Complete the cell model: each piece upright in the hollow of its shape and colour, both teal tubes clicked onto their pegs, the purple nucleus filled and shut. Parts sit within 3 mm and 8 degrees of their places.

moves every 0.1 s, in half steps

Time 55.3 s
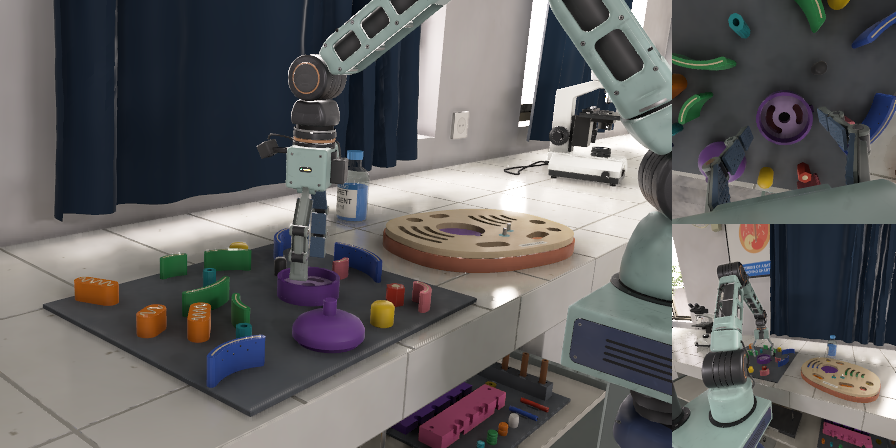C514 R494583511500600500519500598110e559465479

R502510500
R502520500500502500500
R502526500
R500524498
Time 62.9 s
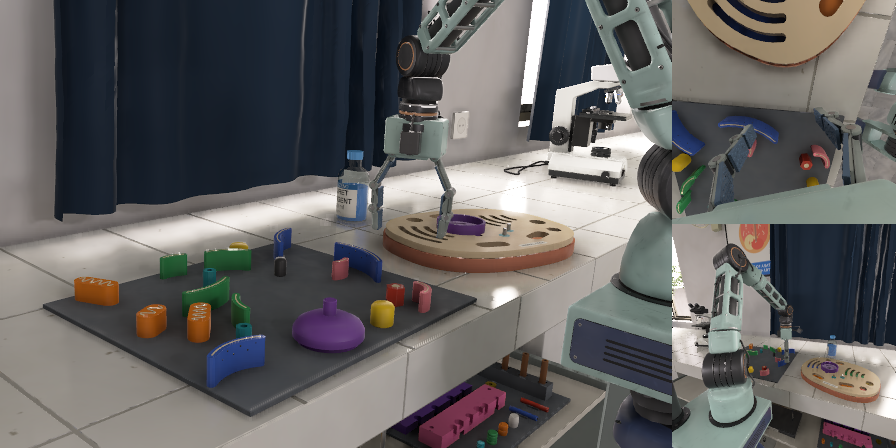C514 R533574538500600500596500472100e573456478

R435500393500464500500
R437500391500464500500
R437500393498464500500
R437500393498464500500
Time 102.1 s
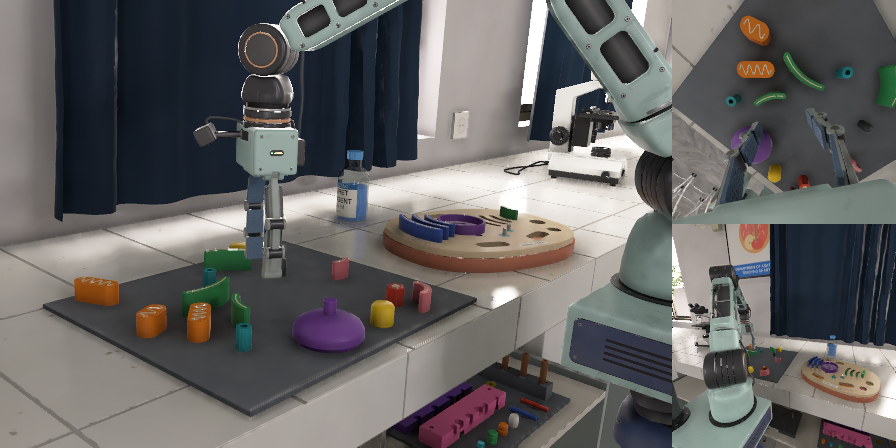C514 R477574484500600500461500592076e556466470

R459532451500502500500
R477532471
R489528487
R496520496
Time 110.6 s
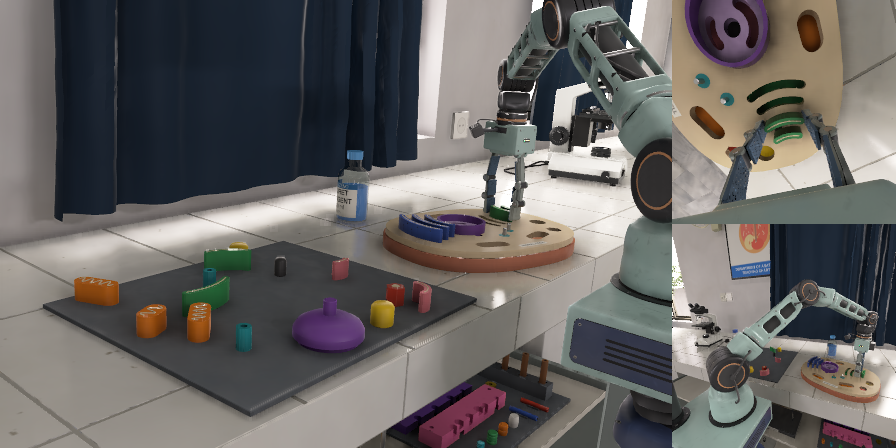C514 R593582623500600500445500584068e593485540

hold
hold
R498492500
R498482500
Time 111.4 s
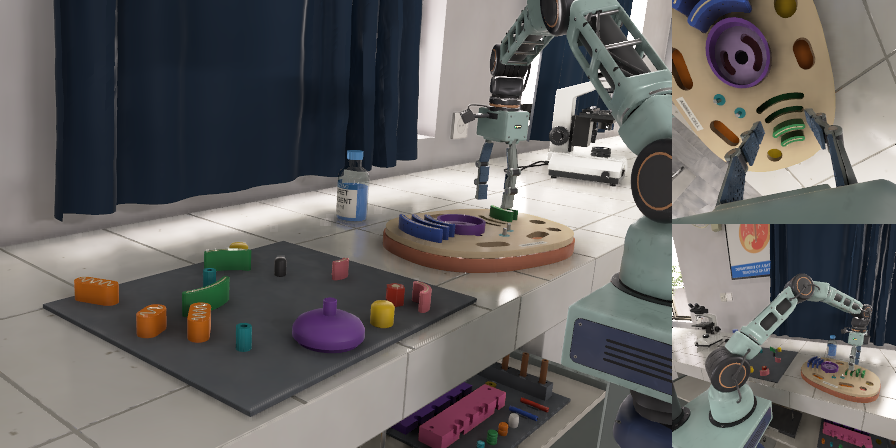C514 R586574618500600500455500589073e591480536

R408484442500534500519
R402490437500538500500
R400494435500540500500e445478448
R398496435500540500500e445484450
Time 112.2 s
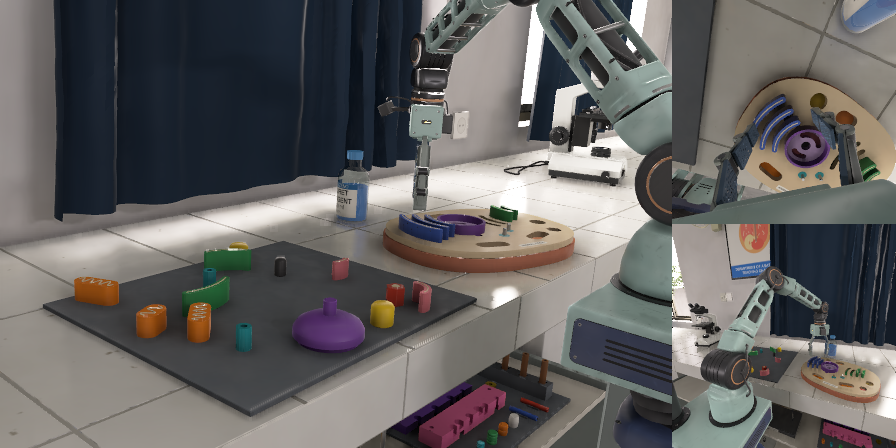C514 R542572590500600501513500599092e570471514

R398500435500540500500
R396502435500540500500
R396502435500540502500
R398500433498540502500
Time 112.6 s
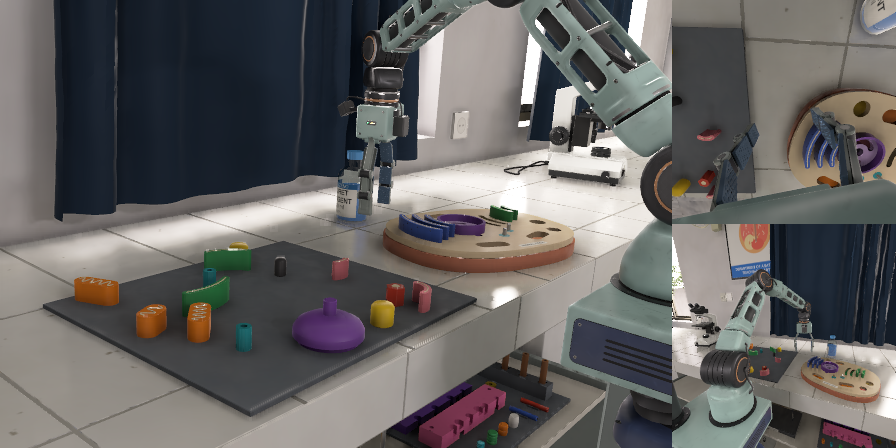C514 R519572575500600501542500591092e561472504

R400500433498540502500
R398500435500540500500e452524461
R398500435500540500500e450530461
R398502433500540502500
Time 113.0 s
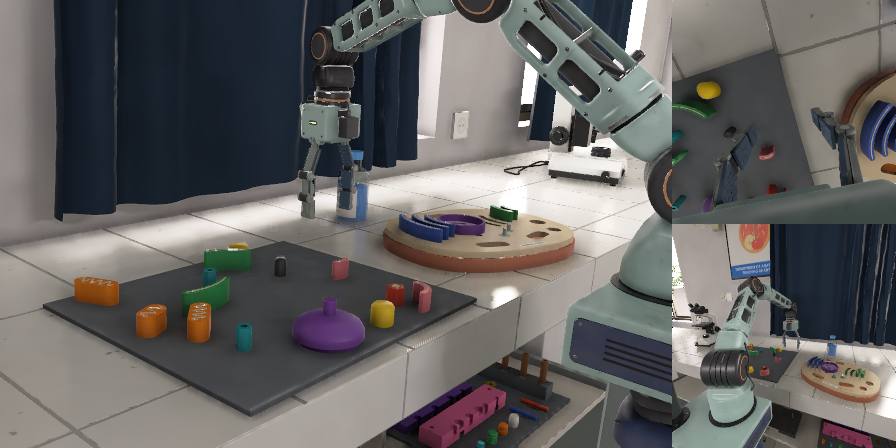C514 R497572561500600500568500574092e550478496

R400504433500540502500
R398504433500540502500
R396508433500540502500
R402514437500538500500
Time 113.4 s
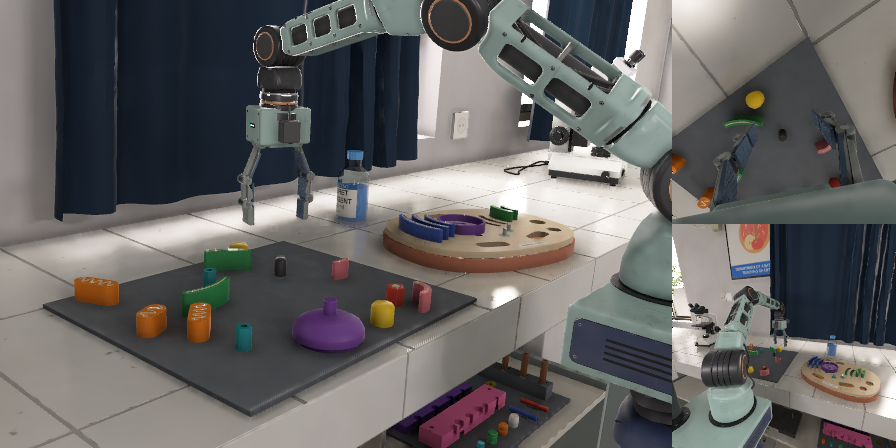C514 R474573546500600500587500550092e541487490

R412518442500536502500
R427522452500530502500
R445526464498522502500
R464530478498514502500
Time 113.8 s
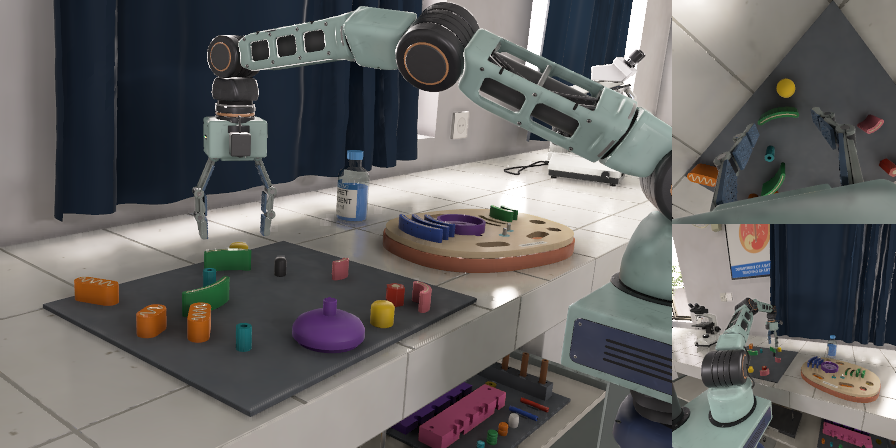C514 R459579537501600500595499531092e532502490

R481526490500508502500
R494518497
R500510500
R500506502
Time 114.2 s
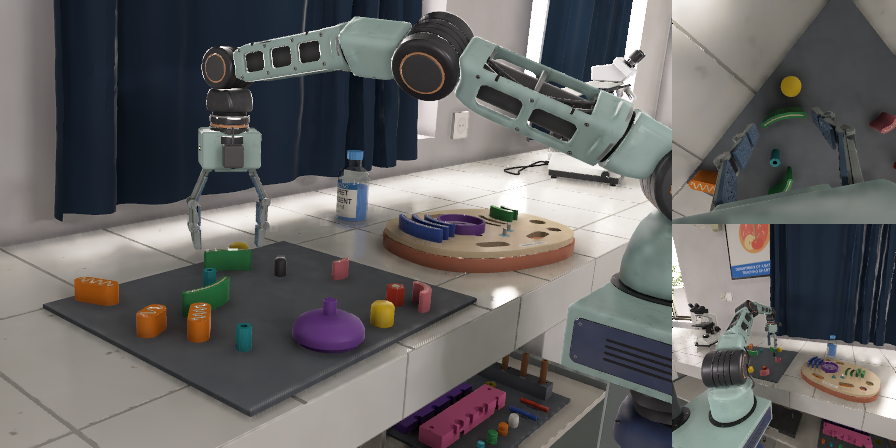C514 R458582536500600500596500529092e532503489

hold
hold
hold
R500508500
R500518498
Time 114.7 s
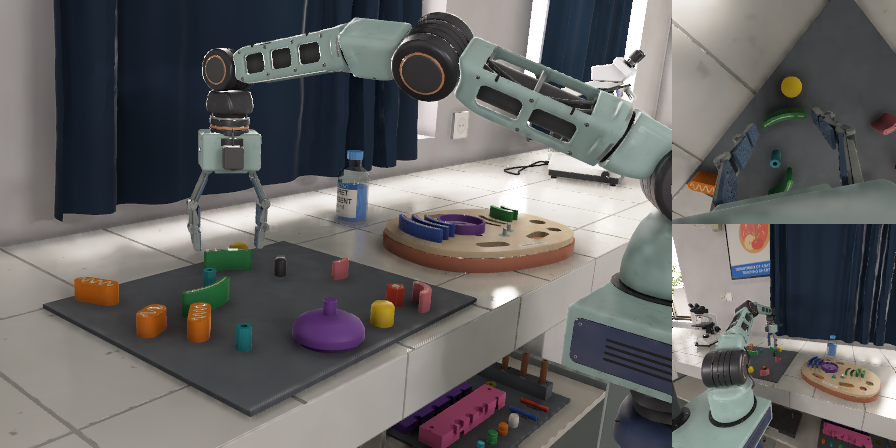C514 R458583536500600500596500529092e532503489

R500524498
R500522500
R500516500
R500508500500500500481
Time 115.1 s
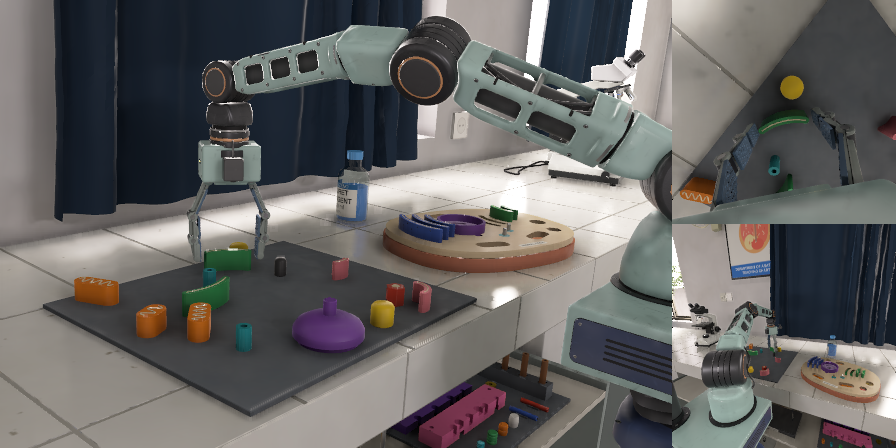C514 R458588536500600500596500529092e531504489

hold
hold
hold
hold
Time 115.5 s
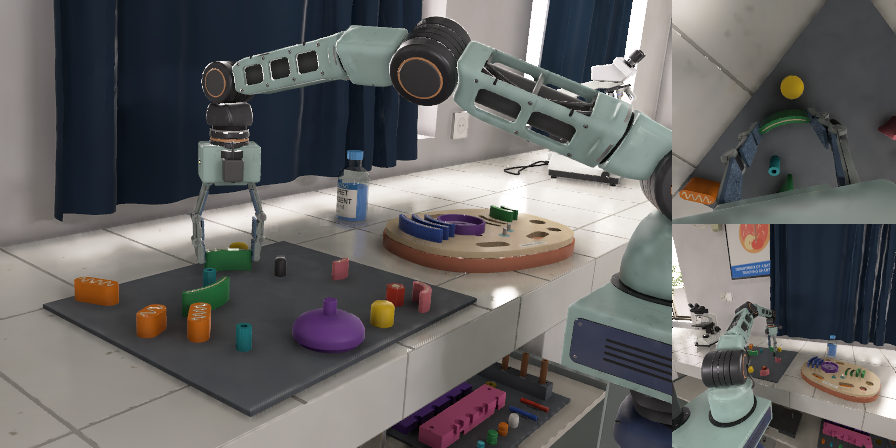C514 R458588536500600500596500529079e531505489

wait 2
R500490500500500500490
R502476502
R513458509500496500500
R528446519500488500500e515464495
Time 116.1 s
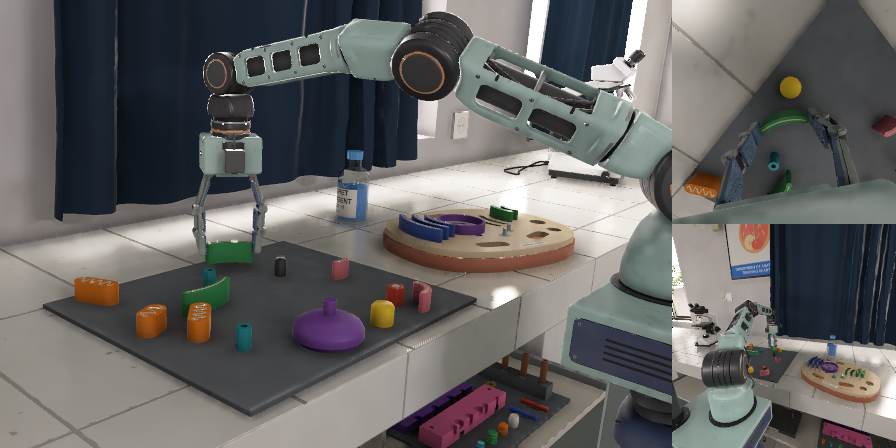C514 R459583537500600500595500531079e532502489

R551448533500480500500
R572452546500470500500
R588462558500464498500
R594474562500462498500
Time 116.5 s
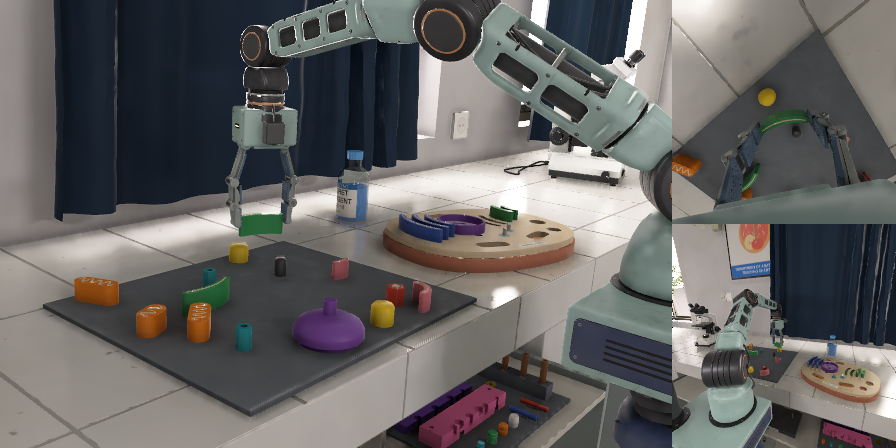C514 R474572546499600500587501550079e540488489

R598486565498460498500
R598490565500460498500
R600494565500460498500
R600496565500460498500e539468526
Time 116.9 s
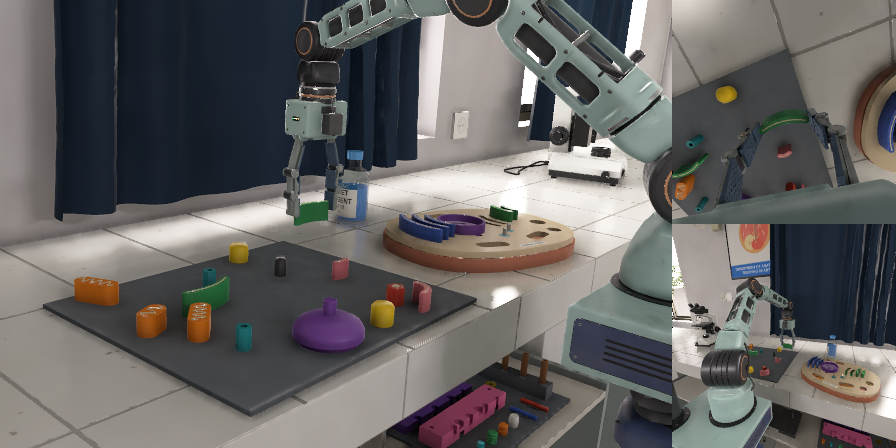C514 R495570560500600500568500573079e550478495

R600498567500458498500e539474528
R600500567500458500500e541478532
R600500565500460500500
R600500565500460498500
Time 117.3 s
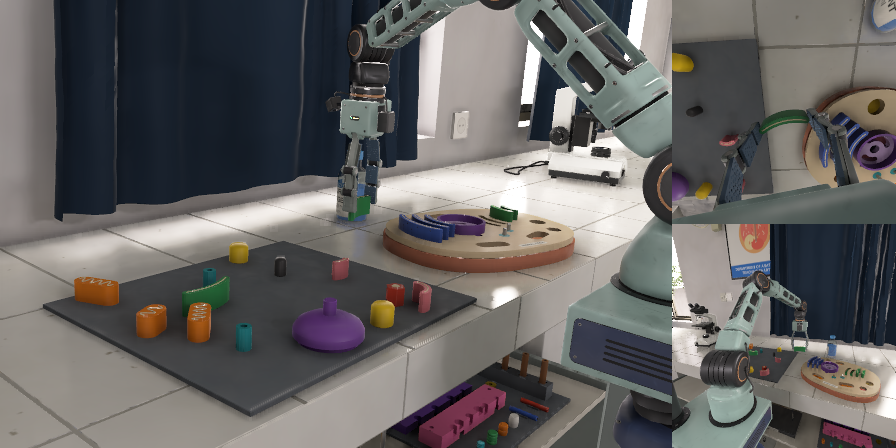C514 R517570574499600500542501591079e559473502

R598498563500460498500
R598500563500460498500
R600500565500460500500
R598500565500460500500
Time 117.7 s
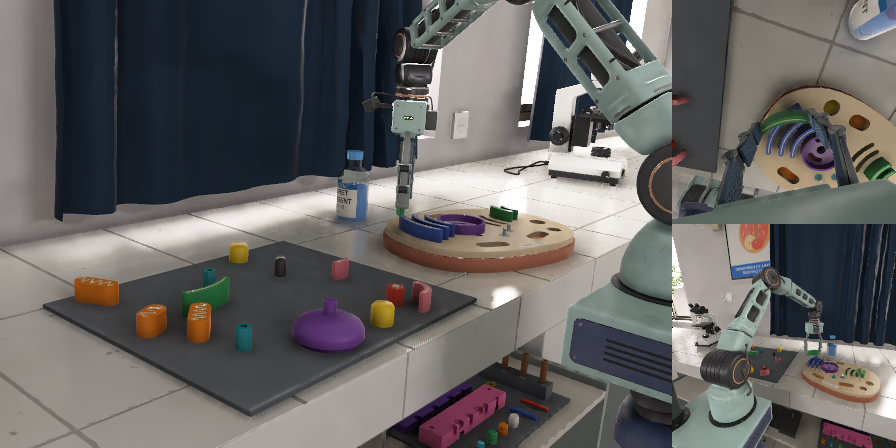C514 R539570588500600499512501599079e569471512

R598500565500460500500
R598500563500458498500e538508540
R600502563502458498500e538512542
R598504563502460500500e542514545
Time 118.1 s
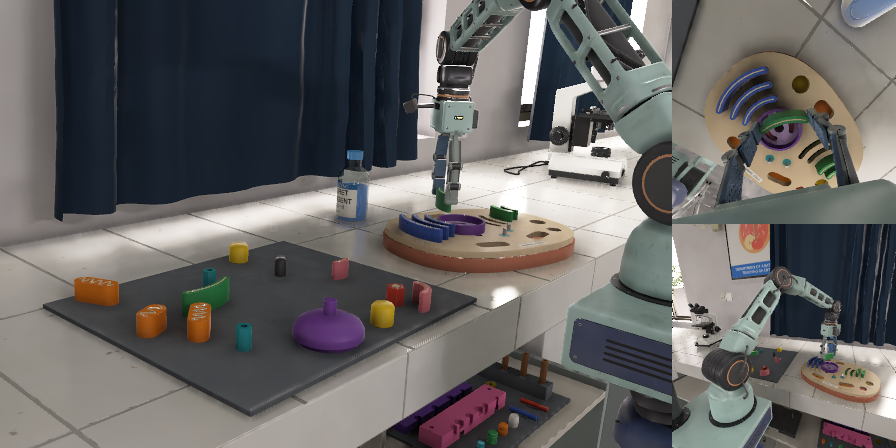C514 R561570602500600500481500598079e578472521

R596508562500462500500e543518547
R596510562500462500500e545524549
R581514553502466500500e540524542
R568516541502472500500e533522534
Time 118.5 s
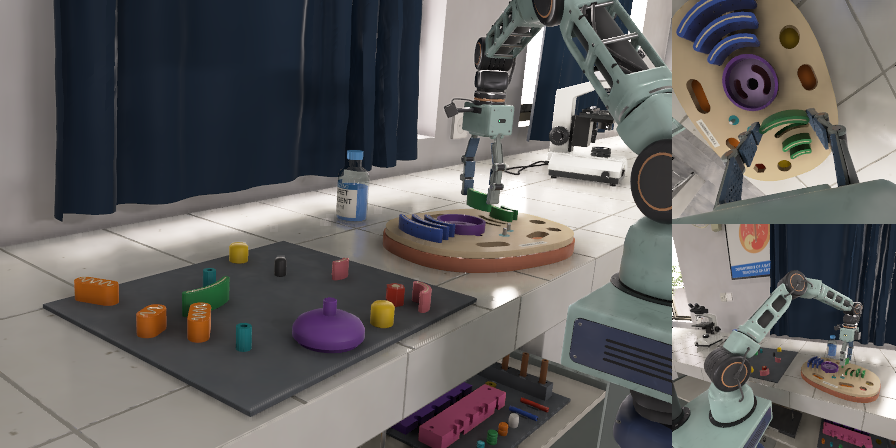C514 R580573615500600499455500589079e587477532

R547520529502480498500
R528522519500488500500
R513520509500494500500
R504512502
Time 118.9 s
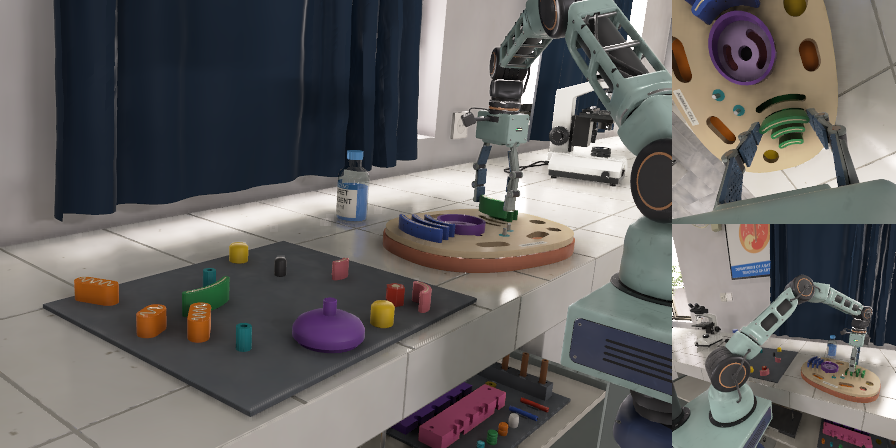C514 R588577620500600500445500584079e591481536

R500506498
R498502500
hold
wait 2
R500502500
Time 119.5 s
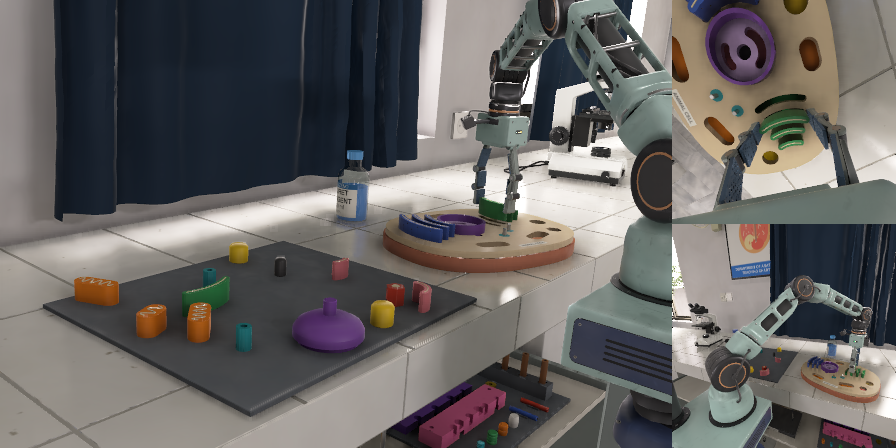C514 R588578620500600500445500584079e591481537

R502506500500498500500
R502510500
R502510500
R500508500
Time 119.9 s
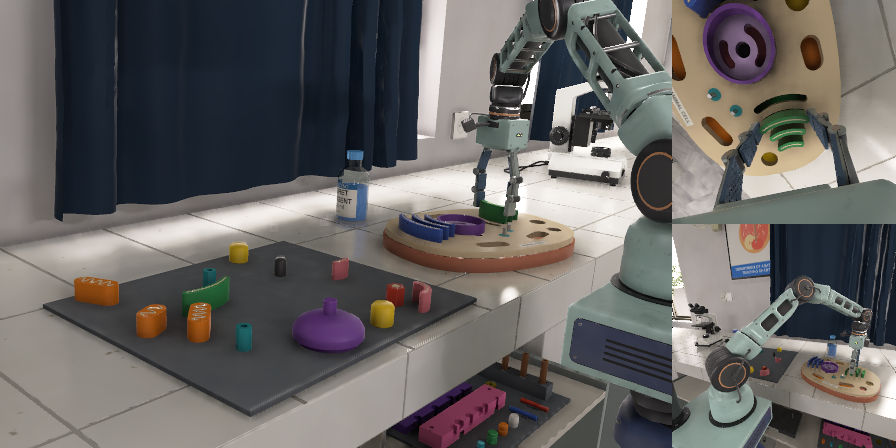C514 R588580620500600500445500583079e591482537

R500508500
R500508500
R500510500
R500508500
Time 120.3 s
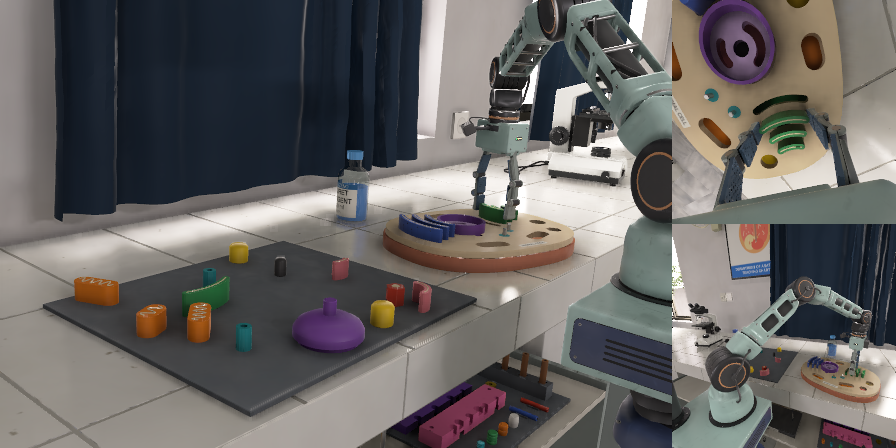C514 R588582620500600500445500583079e591483537

R500508500
R500506500
hold
hold
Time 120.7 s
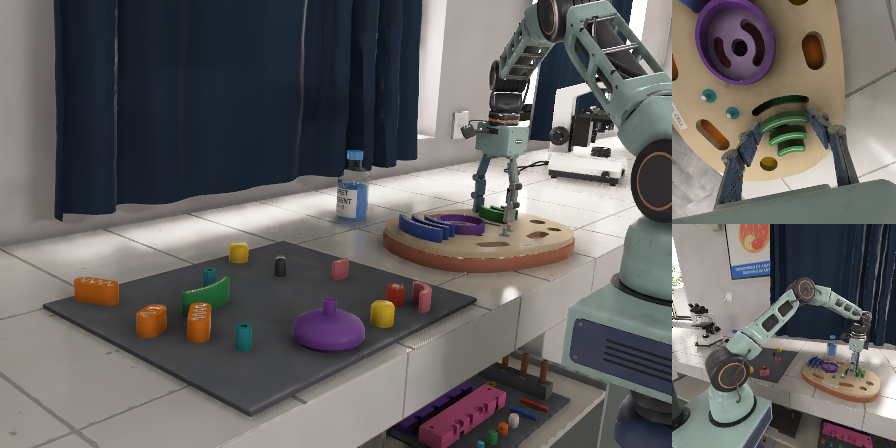C514 R588583620500600500445500583079e591483538

R500502500500500500510
R500502500500500500509
hold
hold
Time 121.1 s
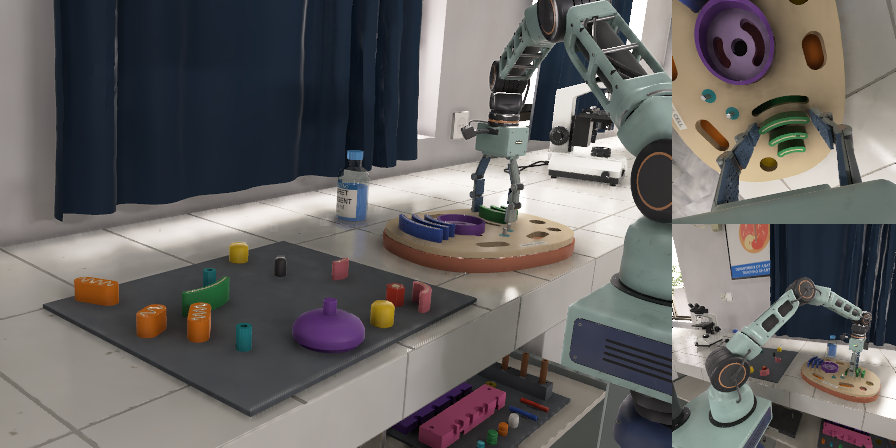C514 R588583620500600500445500583088e591483538

R500492500
R500482500
R494468495500502500500
R484458484500504500500
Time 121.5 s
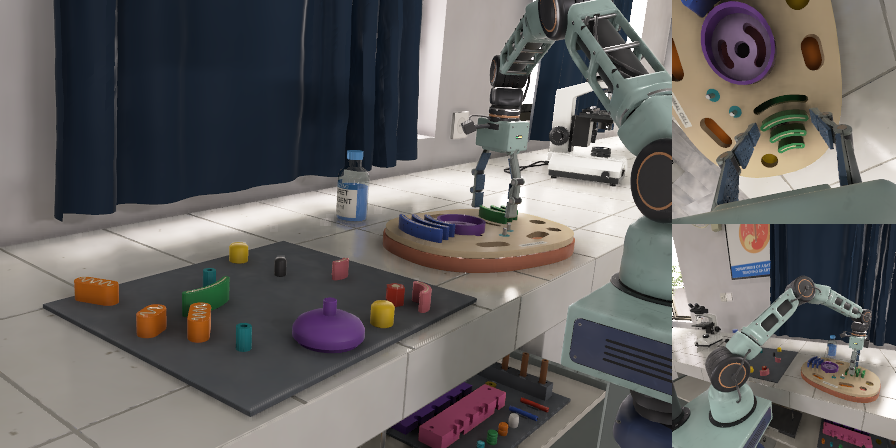C514 R587578619500600500446500584088e590480535

R463460466500508500500
R442470444500514500500
R423480428498518500520
R416486421498522500500
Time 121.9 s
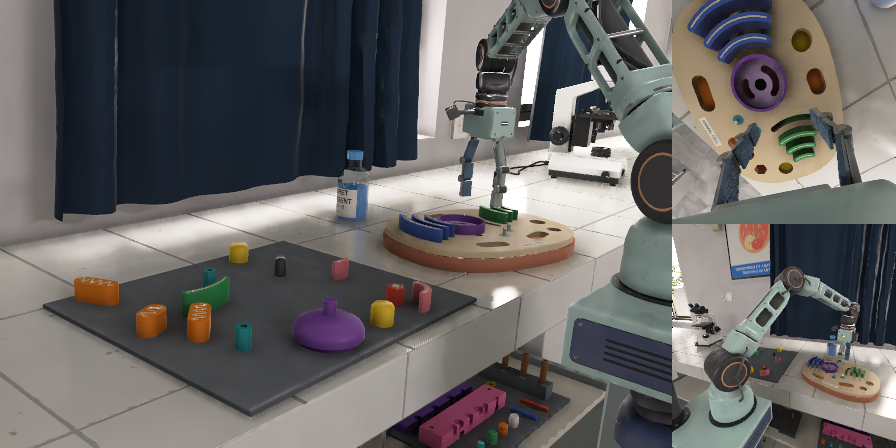C514 R576572608499600500453500589088e586473527

R414492419500522500500e460466438
R412496416500522500500
R412498414498522500500
R414498417498520500500
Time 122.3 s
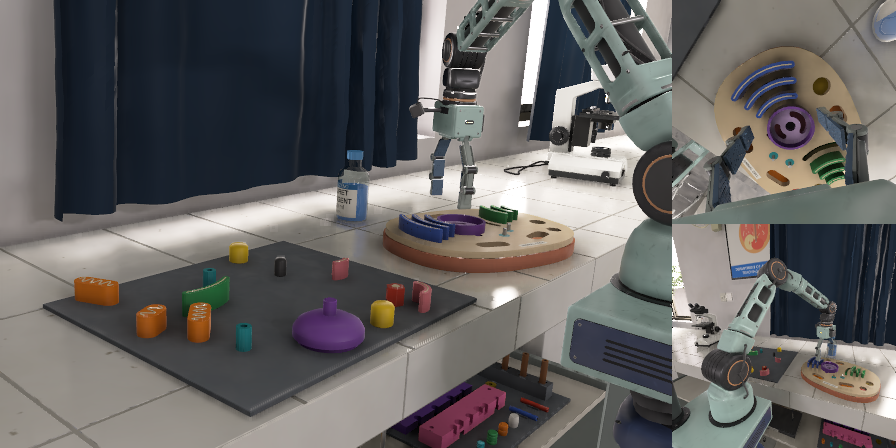C514 R557571590500600500469500595108e579466513

R414498419498520500500
R414500419498522500500
R412500416500522500500
R412500416500522500500
